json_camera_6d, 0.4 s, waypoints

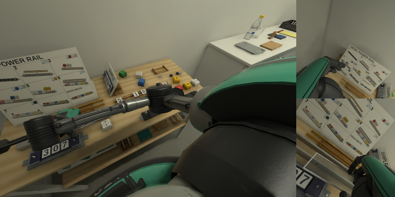R -311 121 452, -5 59 80, -45 -73 51, 25, tips 16 19 107, 16 74 107, 6 45 63, -10 43 56, -22 42 51. L -478 -2 56, 41 -18 89, 91 12 -40, 96, tips 15 12 123, 21 -106 124, 4 -106 125, -13 -107 122, -28 -104 102. Base. Head -34 49. Camera 539, 2 -63 -78
{"right": {"position": [-0.311, 0.121, 0.452], "rotation": [-0.893, 0.333, -0.303, -0.447, -0.733, 0.513], "gripper": 0.025, "thumb": [0.016, 0.019, 0.107], "index": [0.016, 0.074, 0.107], "middle": [0.006, 0.045, 0.063], "ring": [-0.010, 0.043, 0.056], "little": [-0.022, 0.042, 0.051]}, "left": {"position": [-0.478, -0.002, 0.056], "rotation": [0.035, -0.977, -0.211, 0.911, 0.118, -0.395], "gripper": 0.096, "thumb": [0.015, 0.012, 0.123], "index": [0.021, -0.106, 0.124], "middle": [0.004, -0.106, 0.125], "ring": [-0.013, -0.107, 0.122], "little": [-0.028, -0.104, 0.102]}, "base": [0.000, 0.000, 0.000], "head": [-0.601, 0.853]}

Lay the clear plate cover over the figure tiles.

{"right": {"position": [-0.311, 0.122, 0.451], "rotation": [-0.893, 0.333, -0.302, -0.447, -0.733, 0.513], "gripper": 0.010, "thumb": [0.017, 0.027, 0.105], "index": [0.017, 0.067, 0.105], "middle": [0.006, 0.045, 0.063], "ring": [-0.011, 0.043, 0.055], "little": [-0.022, 0.042, 0.051]}, "left": {"position": [-0.478, -0.001, 0.055], "rotation": [0.035, -0.977, -0.212, 0.911, 0.118, -0.394], "gripper": 0.096, "thumb": [0.015, 0.012, 0.123], "index": [0.021, -0.106, 0.124], "middle": [0.004, -0.106, 0.125], "ring": [-0.013, -0.107, 0.122], "little": [-0.028, -0.104, 0.102]}, "base": [0.004, 0.079, 0.005], "head": [-0.593, 0.843]}
